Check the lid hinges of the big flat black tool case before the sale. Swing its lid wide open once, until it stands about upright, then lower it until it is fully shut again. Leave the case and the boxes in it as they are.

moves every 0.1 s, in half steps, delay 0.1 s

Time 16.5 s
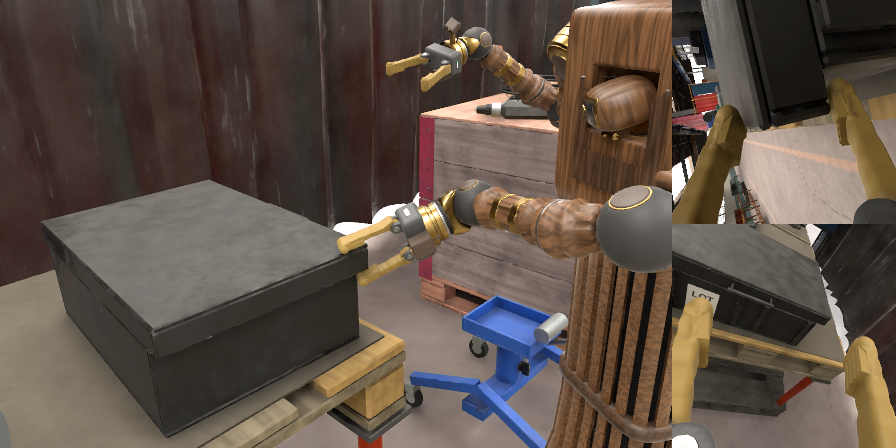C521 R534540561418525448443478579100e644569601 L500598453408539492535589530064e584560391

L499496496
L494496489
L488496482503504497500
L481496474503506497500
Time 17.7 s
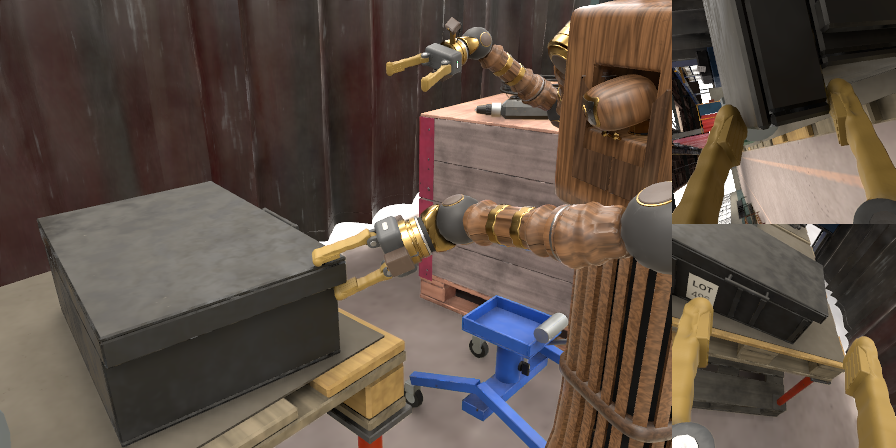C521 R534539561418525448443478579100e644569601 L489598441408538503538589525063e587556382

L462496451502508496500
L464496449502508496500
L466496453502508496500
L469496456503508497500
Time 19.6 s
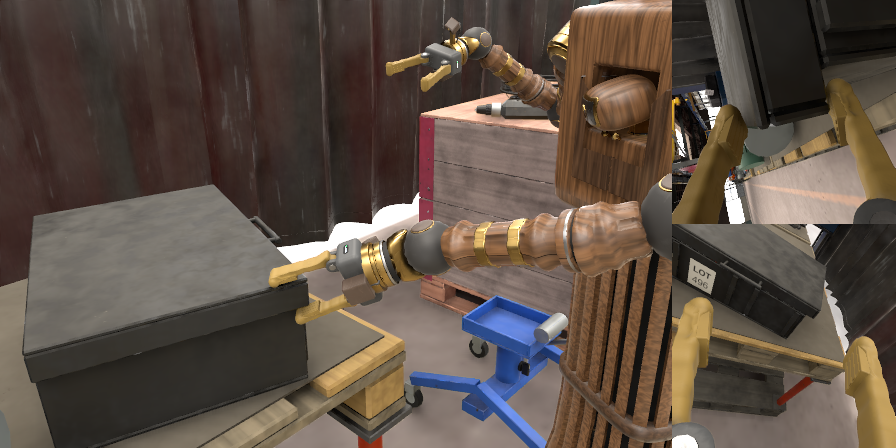C521 R534539561418525448443478579100e644569601 L477598426408537514539590519062e588552377

L506496501500500500500
hold
hold
hold
L506498501500500497538
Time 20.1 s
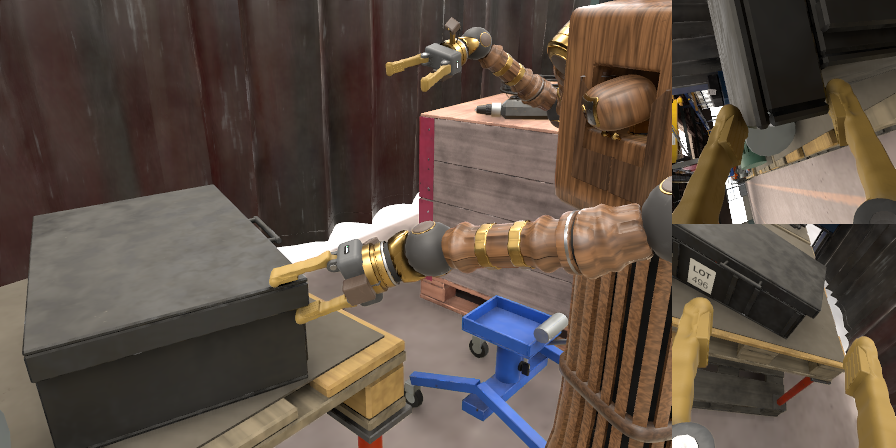C521 R534540561418525448443478579100e644569601 L477598426408536514539590519062e589552377

hold
L506498501
hold
hold
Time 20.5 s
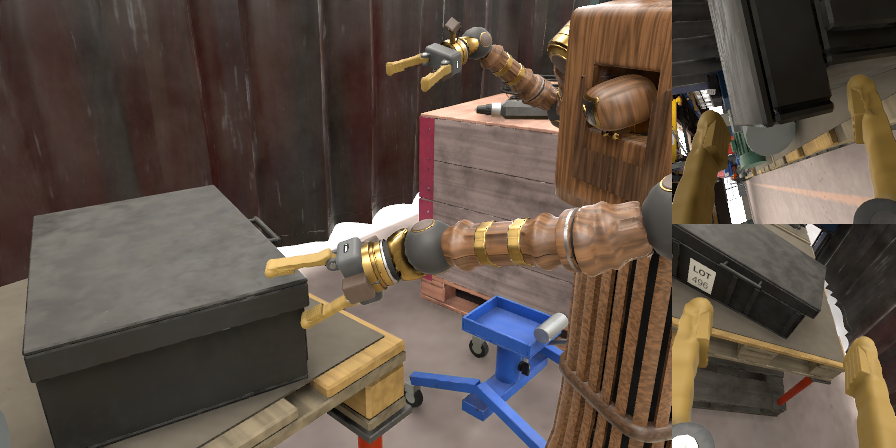C521 R534539561418525448443478579100e644569601 L477597426408537514539590519100e588551377

hold
L508500501502500499500
L520494496503498495500
L536484491
L557472487
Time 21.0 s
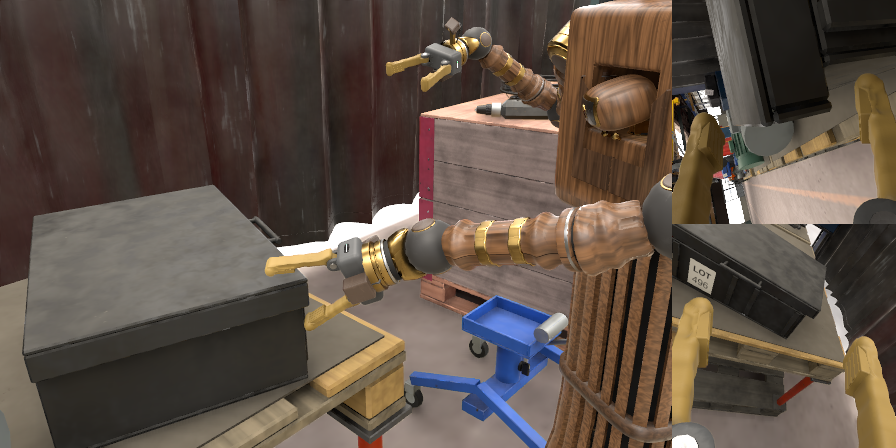C521 R534540561418525448443478579100e644569601 L478597426409538514541589520100e589550375

L575462488500500497500
L588450488
L594442488
L591440488
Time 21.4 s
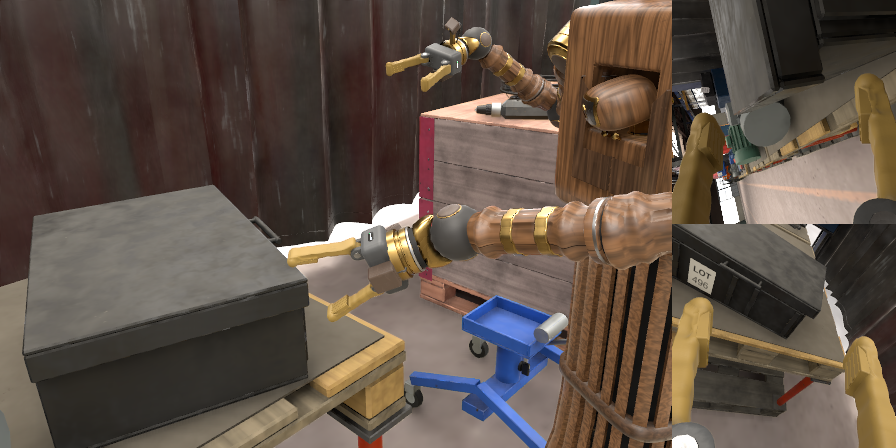C521 R534540561418525448443478579100e644569601 L489591424409540514542588521100e595545365

L581442488
L565448491
L550458495
L533472499
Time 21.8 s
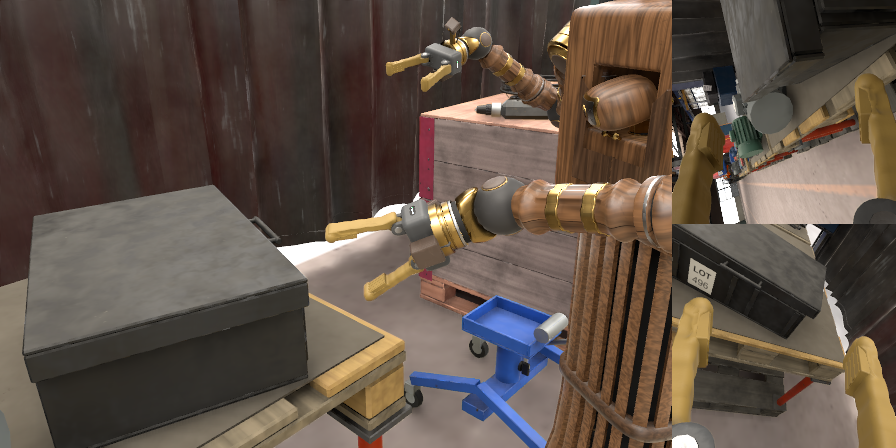C521 R534539561418525448443478579100e644569601 L501582422409540514542588521100e601540358

hold
hold
hold
hold
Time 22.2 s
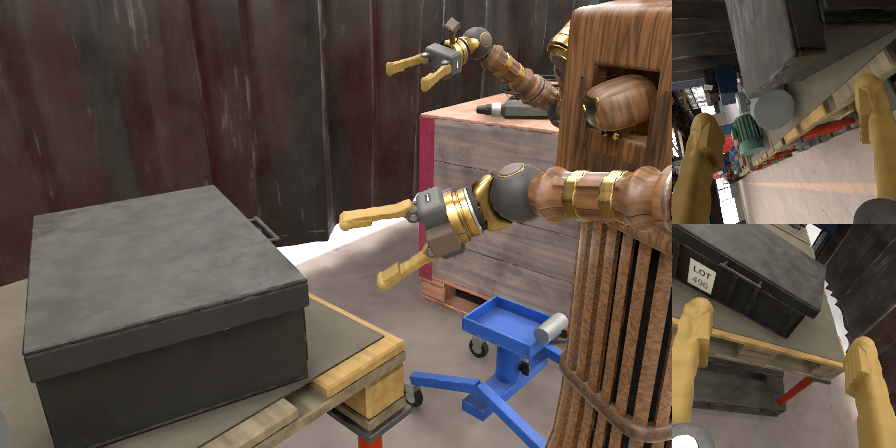C521 R534539561418525448443478579100e644569601 L504580422409540514542588521100e602539357

hold
hold
hold
hold
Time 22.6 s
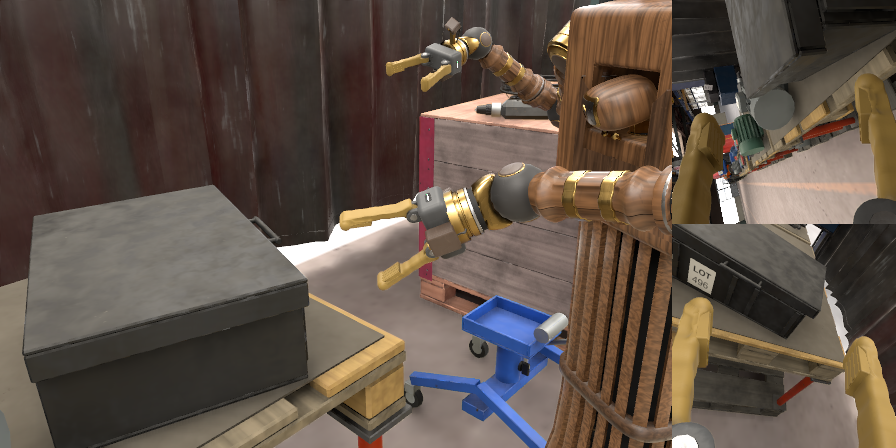C521 R534539561418525448443478579100e644569601 L504580422409540514542588521100e602539357

hold
hold
hold
hold
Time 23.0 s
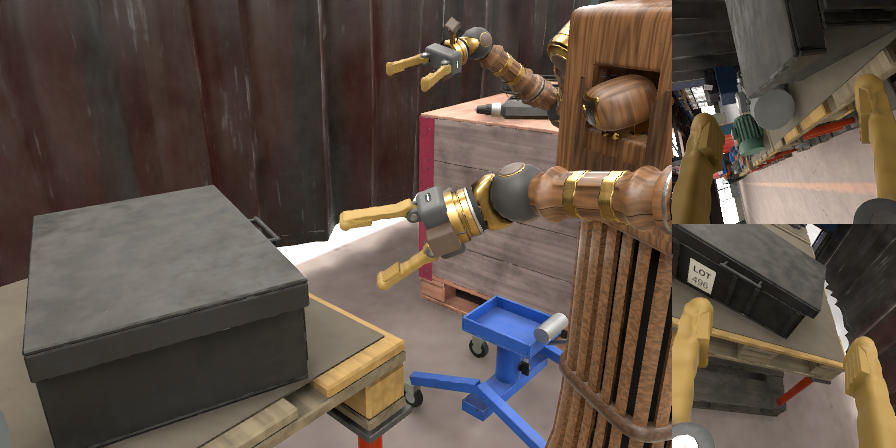C521 R534539561418525448443478579100e644569601 L504580422409540514542588521100e602539357

done
